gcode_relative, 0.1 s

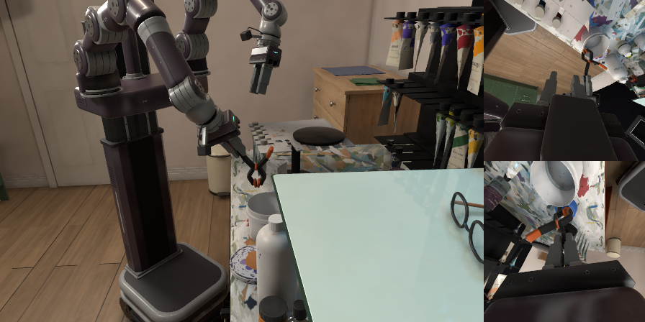R 553 -79 1028, 5 63 -78, -78 -46 -42, 9. L 469 98 1147, 2 -39 -92, 95 -29 14, 30. Camera 1157 -685 1370, -64 65 -40, 73 69 -4

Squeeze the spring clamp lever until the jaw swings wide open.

T1 G91 G1 X-10.1 Y-1.3 Z2.9 A2.7 B2.1 C-1.6 S0.0
T2 G91 G1 X9.9 Y-8.7 Z-5.2 A-2.4 B2.8 C6.2 S29.7
